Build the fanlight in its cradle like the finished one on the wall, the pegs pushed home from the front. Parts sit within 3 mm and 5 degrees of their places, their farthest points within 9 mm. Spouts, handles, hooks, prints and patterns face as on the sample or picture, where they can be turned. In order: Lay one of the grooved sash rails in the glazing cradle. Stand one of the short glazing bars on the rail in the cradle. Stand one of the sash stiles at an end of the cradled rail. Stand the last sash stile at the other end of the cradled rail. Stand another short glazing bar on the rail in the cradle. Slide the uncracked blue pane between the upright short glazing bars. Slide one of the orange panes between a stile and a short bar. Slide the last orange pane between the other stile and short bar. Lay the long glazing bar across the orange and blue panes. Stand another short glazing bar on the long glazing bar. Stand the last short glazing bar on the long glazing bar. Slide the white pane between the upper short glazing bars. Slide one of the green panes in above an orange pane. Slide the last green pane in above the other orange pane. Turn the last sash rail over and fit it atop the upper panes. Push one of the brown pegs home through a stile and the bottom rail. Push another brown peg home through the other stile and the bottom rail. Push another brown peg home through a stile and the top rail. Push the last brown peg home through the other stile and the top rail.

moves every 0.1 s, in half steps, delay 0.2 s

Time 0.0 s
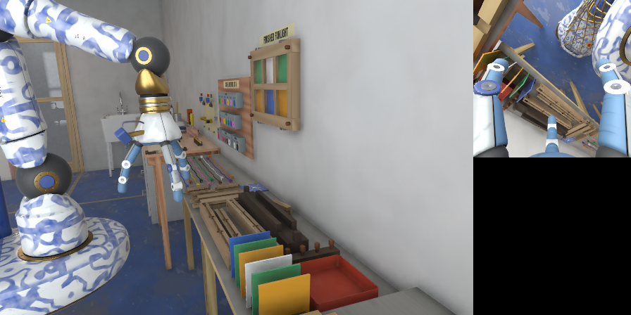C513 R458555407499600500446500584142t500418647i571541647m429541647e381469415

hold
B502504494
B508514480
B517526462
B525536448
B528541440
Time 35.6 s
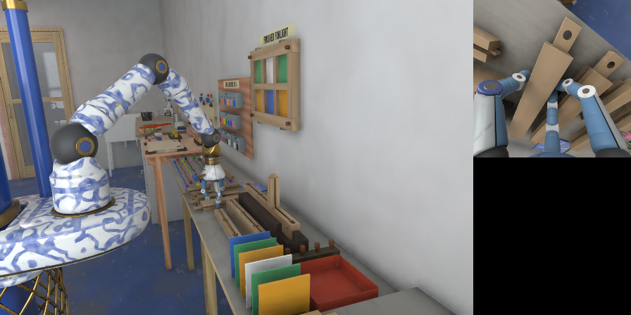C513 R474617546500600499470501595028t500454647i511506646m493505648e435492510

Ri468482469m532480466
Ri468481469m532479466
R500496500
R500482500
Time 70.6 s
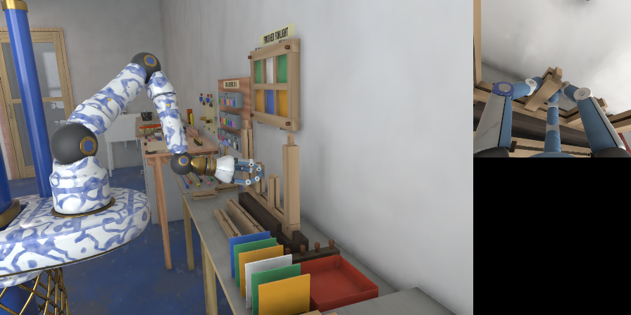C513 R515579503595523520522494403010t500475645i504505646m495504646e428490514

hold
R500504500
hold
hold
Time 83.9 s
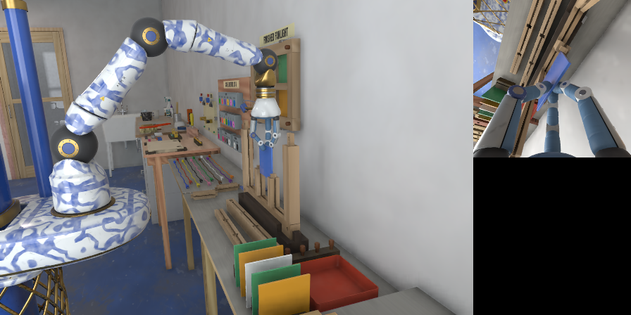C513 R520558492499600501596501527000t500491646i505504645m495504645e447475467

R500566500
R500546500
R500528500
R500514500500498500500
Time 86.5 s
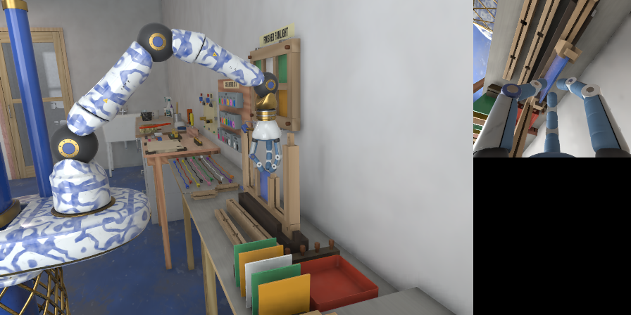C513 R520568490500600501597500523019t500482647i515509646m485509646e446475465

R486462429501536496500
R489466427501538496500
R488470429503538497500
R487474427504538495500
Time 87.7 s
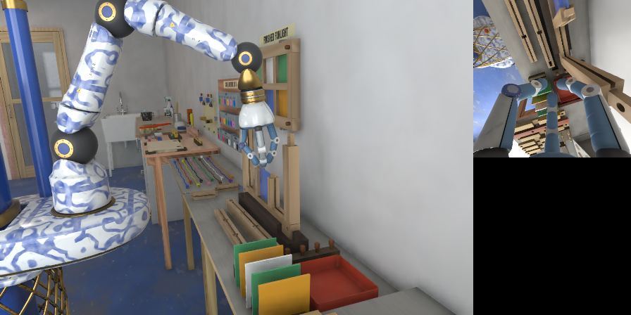C513 R513555447512599504585492448019t500482647i515509646m485509646e430463453

R487556427506536496500
R487560427506538496500
R487564427506538496500
R487568427507536494500
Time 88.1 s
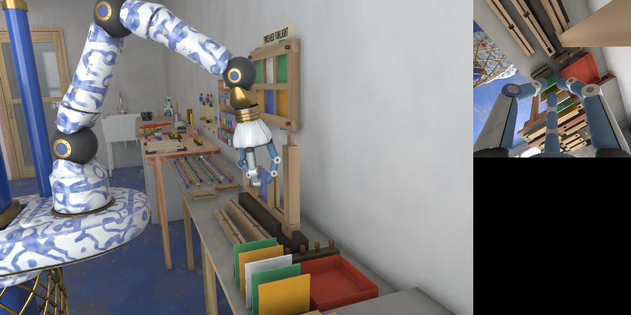C513 R510566429516599505565494424019t500482647i515509646m485509646e433465447

R487572427508536495500
R487570431508534496500
R489558445505528498500
R490546458503522497500
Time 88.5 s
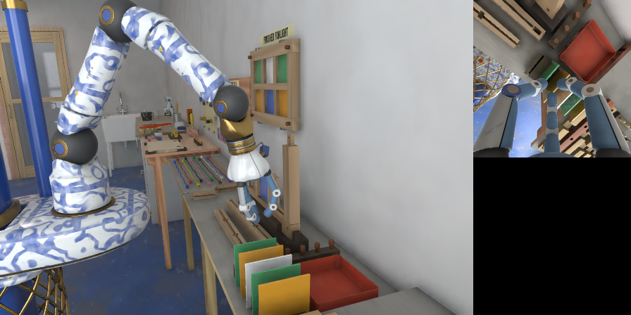C513 R507581414520598506542497409019t500482647i515509646m485509646e439470439

R495526474501514498500
R498510489501506498500
hold
R500500500
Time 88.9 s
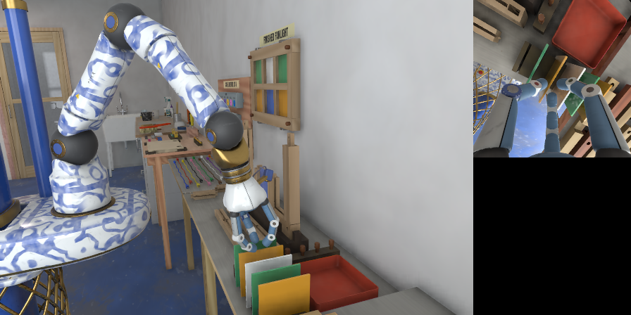C513 R506589406522597505529499404019t500482647i515509646m485509646e441473435

hold
hold
R500512500
R500522500
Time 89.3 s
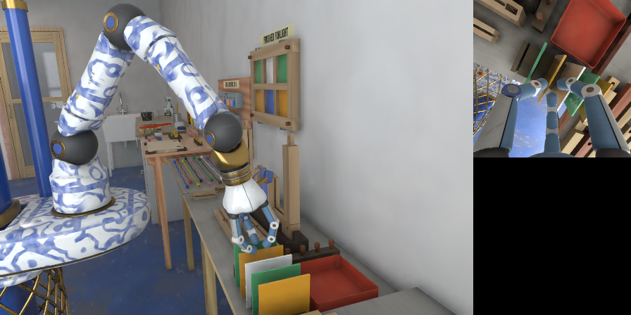C513 R506590406523597506529499404019t500482647i515509646m485509646e441473435

R499526502
R499522502
R500514500
hold
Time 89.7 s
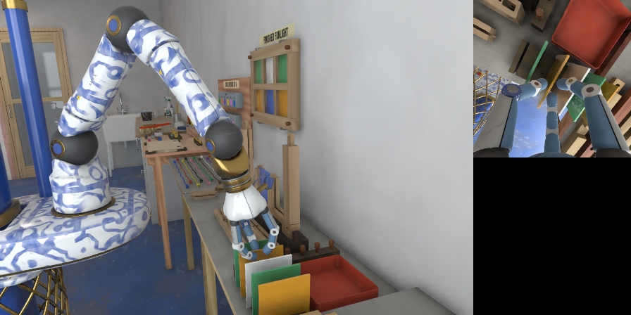C513 R506594406523597506529499404019t500482647i515509646m485509646e443475434

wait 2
Rt500506499i496498500m504498500
R499500502
Rt500506500i496497500m504498500
Rt500504500i496497500m504498500
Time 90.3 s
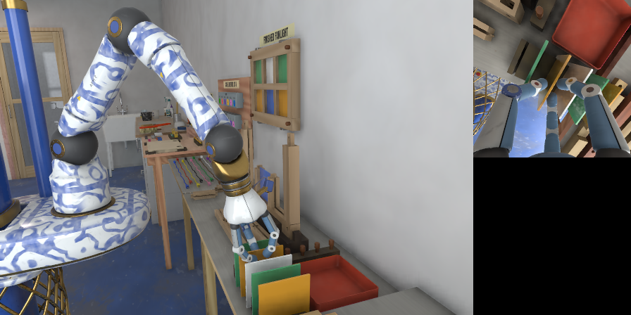C513 R506595406523597506529499404015t500485647i514508647m486508647e444475433

Rt500504500i496497500m504497500
Rt500499500i495497500m501499500
Rt500506497i493496496m507496496
Rt500518490i479488485m521488485
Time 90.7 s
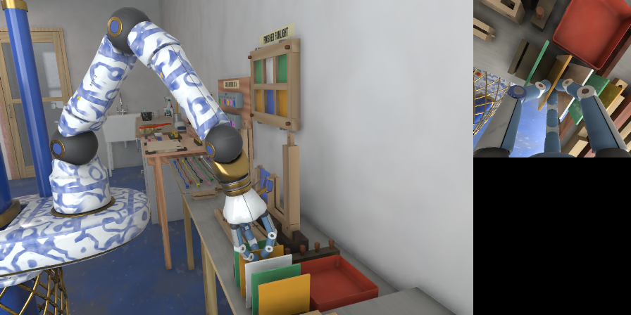C513 R506595407523597506529499404008t500489647i510506648m489506647e444475433

Rt500528481i469482471m532481472
Rt500530478i468480468m532480469
Rt500529479i470479470m530480471
hold
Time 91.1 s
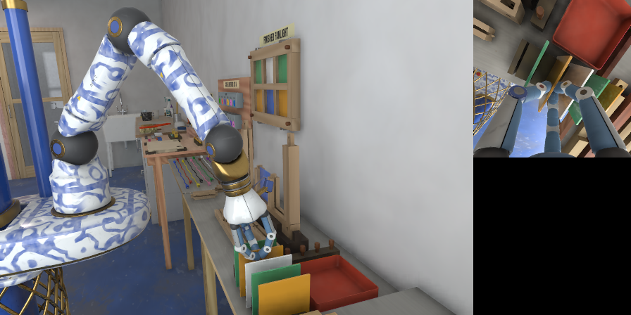C513 R506595407523597506529499404000t500492645i506506645m495505645e444475433

R499498502t500528480m529479471
hold
hold
hold
R500482500
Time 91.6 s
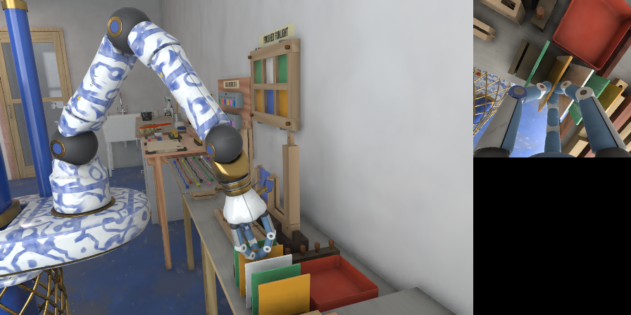C513 R506595407523597506529499404000t500492645i506505645m495505645e444475434

R500460500
R499434504500498500500i471478470m528478471
R497416509499496502500
R497402518499490502500
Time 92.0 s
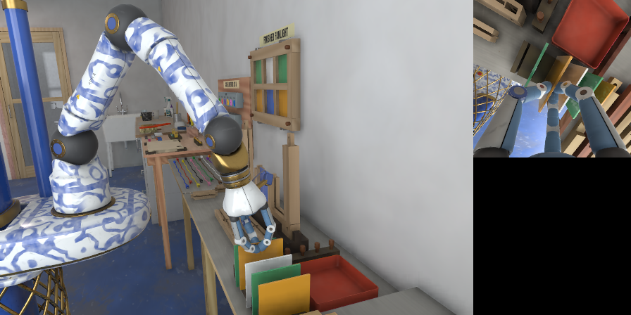C513 R506590407523597506529499404000t500492645i505505645m495505645e442474435

R497396526499484502500
R494392532499480502500
R494394534499480504500i472477471m527478472
R495394537499480504500
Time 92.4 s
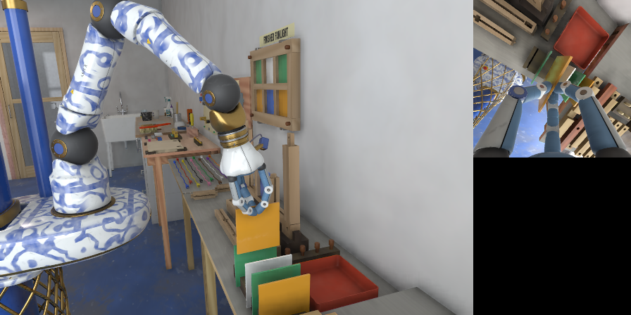C513 R505569411522597507537498407000t500492645i505505645m495505645e432466441

R495396541499478504500
R495398543499476502500
R496398545499476502500
R495396547499476504500
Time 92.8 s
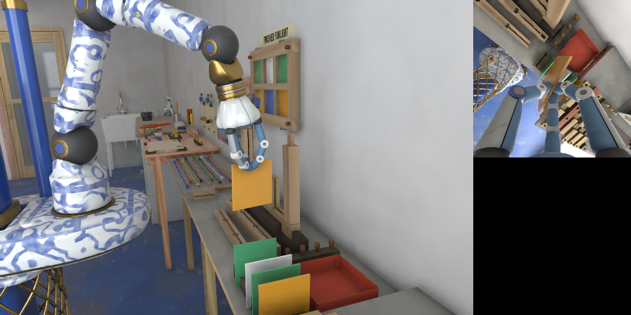C513 R503544420519598509553497415000t500491645i505505645m494505645e420460447

R496400552499476504500
R496404556499476502500
R495406560501474503500
R495412564500472504500t500529479i473477472m526478473
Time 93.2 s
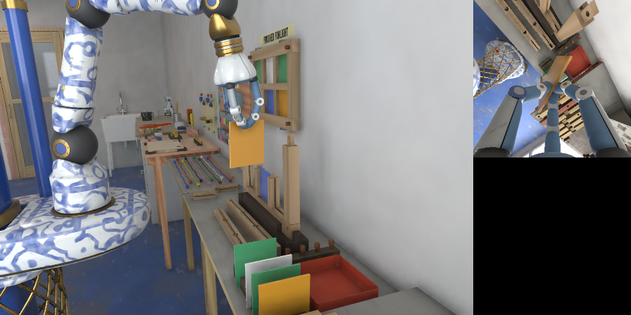C513 R502523431515598510567497426000t500491645i505505645m494505645e415458450

R497418571500472504500
R497428582501470503500
R496440590501468503500
R496458601501468503500
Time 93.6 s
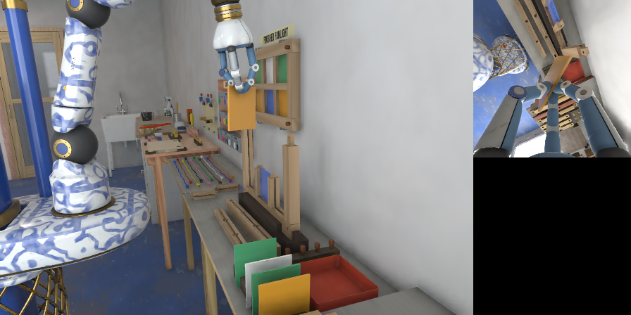C513 R501507444511599512579499439000t500491645i506505645m494505645e415458451

R501478607501468503500
R504494610504466501500t500528480i469480469m531480470
R508504610504466501500
R513510607504464501500
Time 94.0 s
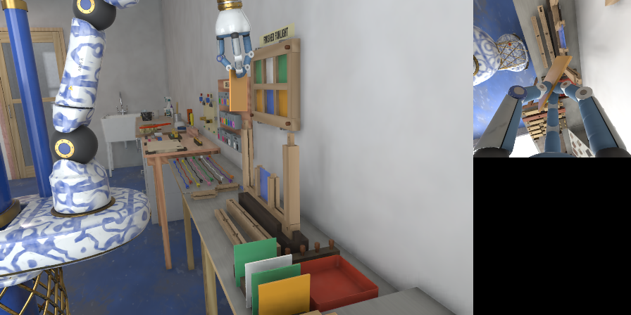C513 R501499469506599515593500462000t500491645i505505645m494505645e418459456

R518516605504462501500
R522522602506462500500
R524524596506462500500
R527528593506462500500
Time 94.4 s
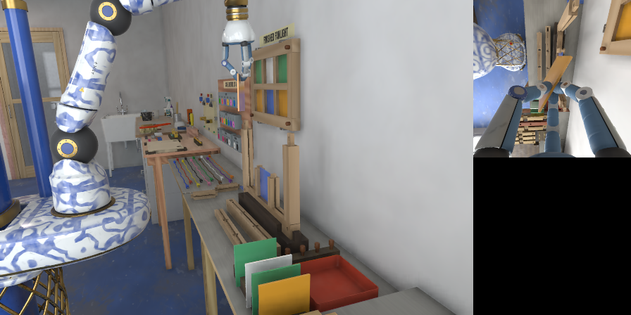C513 R504503491500598518599502488000t500492645i505505645m495505645e427463461

R530532590506462500500
R532536585506464500500
R530538573505466498500
R523542553505474498500
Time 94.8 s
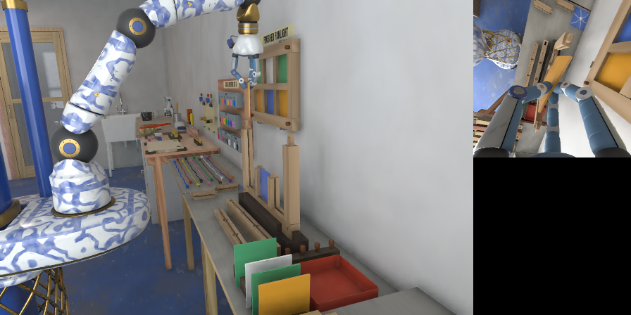C513 R510509511494598521599503516000t500492645i505505645m495505645e441471469

R512540530504486500500
R504526512
R501512503
hold
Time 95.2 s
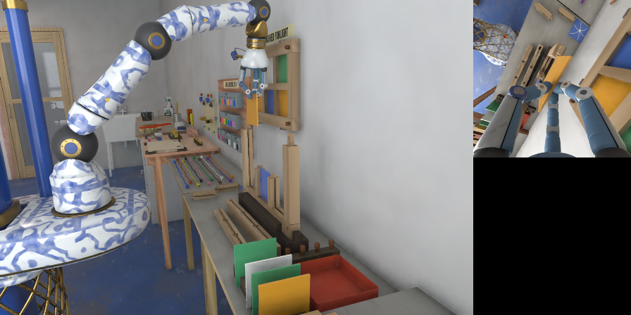C513 R513517519491597522596502529000t500492645i505505645m495505645e446476472

hold
hold
R498506499
R496514499501500498500
R496516499
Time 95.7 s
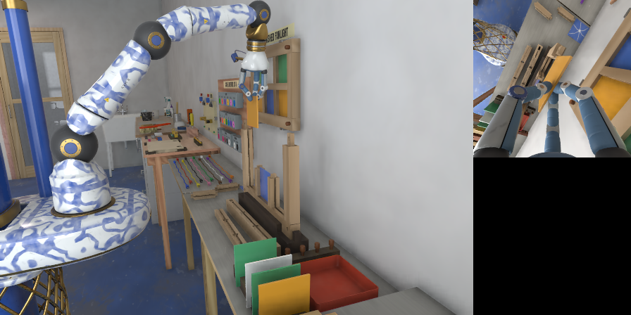C513 R513518519492597523596501529000t500492645i505505645m495505645e445475472

R498514499
R502514501
R500512500
hold
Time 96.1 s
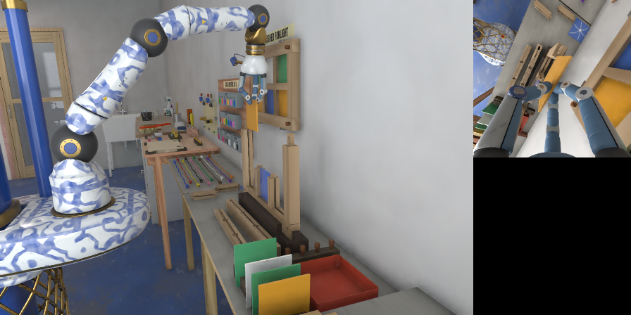C513 R512521518492597523596501529000t500492645i505505645m495505645e444474471

hold
hold
R500516500
R500538500
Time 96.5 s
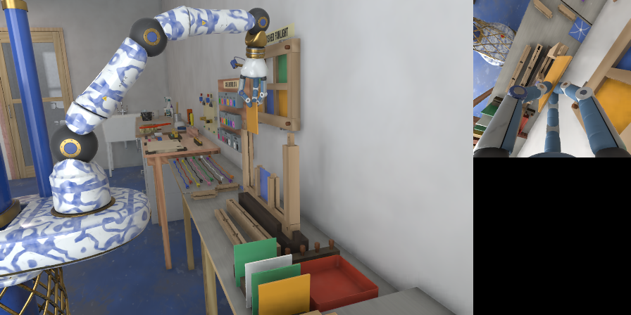C513 R512523518492597523596501529000t500492645i505505645m495505645e443474471

R501558498e500498487
R501570498
R500574500
R497574501
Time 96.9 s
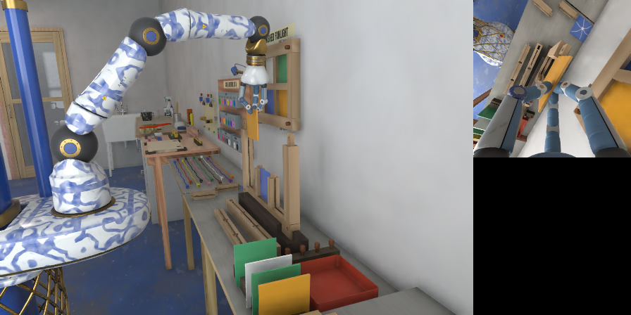C513 R512530519492597523596501529000t500492645i505505645m495505645e443473470

R498558499
R499542497
R501528498
R500520500
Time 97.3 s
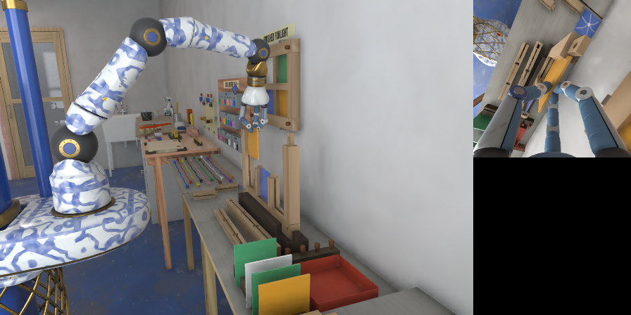C513 R512546518492597523596501529000t500492645i505505645m495505645e444474469

R500516500
R500514500
R500508500
R500502500
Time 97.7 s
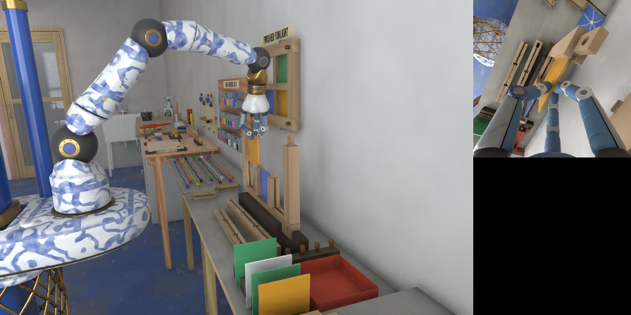C513 R512551518492597523596501529000t500492645i505505645m495505645e445475469

hold
hold
R500518500
R500540500
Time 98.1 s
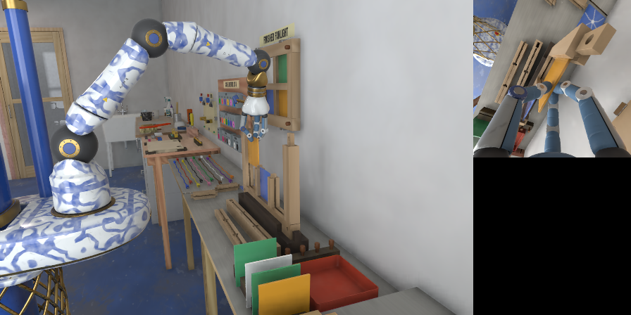C513 R512552518492597523596501529000t500492645i505505645m495505645e445475469

R500562500
R498574499
R498574499
R500566500
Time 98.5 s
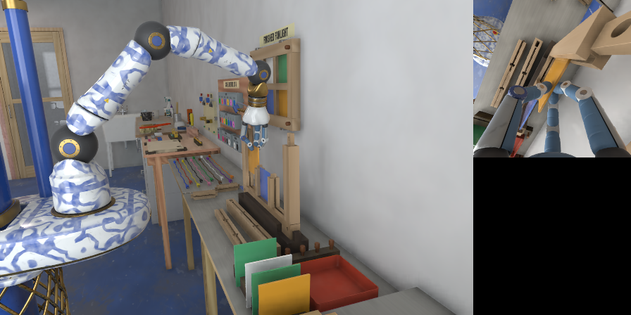C513 R512564518492597523596501529000t500492645i505505645m495505645e448477470

R500546500
R500528500
R500514500
R500506500
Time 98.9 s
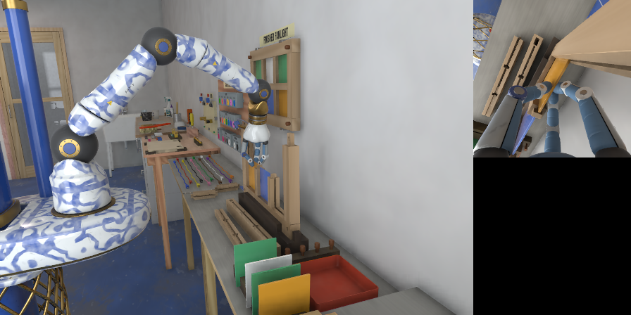C513 R512574518492597523596501529000t500492645i505505645m495505645e450480470

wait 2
Rt500522486i476483479m524483479
Rt500508496i491494494m509494494
Rt500499500i501500500m499500500
Rt500499500i501501500m499501500
Rt500499500i501500500m499500500
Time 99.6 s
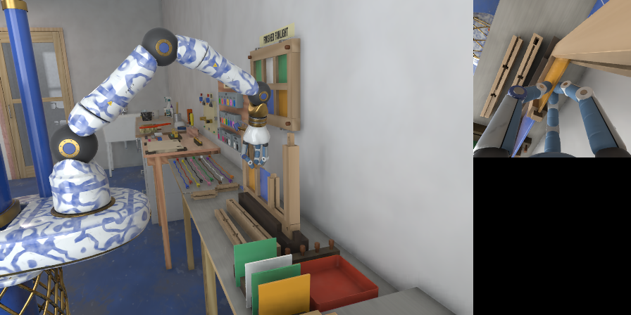C513 R512575518493597523596501529002t500490646i507506645m494506645e451480470

Rt500498499i501501499m499501499
Rt500495500i505502500m495502500
Rt500494500i507502501m493502501
Rt500495501m493502502
Rm496501501
